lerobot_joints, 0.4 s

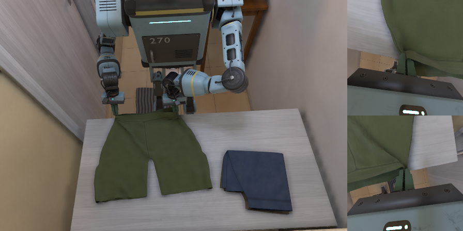R joints -16 22 2 136 11 -83 13, 288 -325 53, 43 -7 -90, 1 -100 8, 3. L joints 84 6 -118 112 45 -84 119, 304 7 50, 35 8 -93, 1 -100 -8, 2. Torso joints 506. Base. Camera 896 7 1153, -46 -1 -89, 4 100 -3
{"right_j1.pos": -16.1, "right_j2.pos": 22.0, "right_j3.pos": 1.7, "right_j4.pos": 135.7, "right_j5.pos": 10.7, "right_j6.pos": -83.2, "right_j7.pos": 12.6, "right_grip.pos": 3, "left_j1.pos": 83.7, "left_j2.pos": 6.0, "left_j3.pos": -117.8, "left_j4.pos": 112.4, "left_j5.pos": 45.4, "left_j6.pos": -84.3, "left_j7.pos": 118.7, "left_grip.pos": 2, "t1.pos": 505.6, "forward.pos": 0.0, "left.pos": 0.0, "turn_left.pos": 0.0}

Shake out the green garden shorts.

{"right_j1.pos": -21.8, "right_j2.pos": 21.0, "right_j3.pos": 1.7, "right_j4.pos": 133.2, "right_j5.pos": 8.8, "right_j6.pos": -75.4, "right_j7.pos": 12.2, "right_grip.pos": 4, "left_j1.pos": 80.3, "left_j2.pos": 4.3, "left_j3.pos": -120.8, "left_j4.pos": 110.6, "left_j5.pos": 42.1, "left_j6.pos": -83.6, "left_j7.pos": 121.3, "left_grip.pos": 0, "t1.pos": 506.3, "forward.pos": 0.2, "left.pos": 0.0, "turn_left.pos": 0.0}
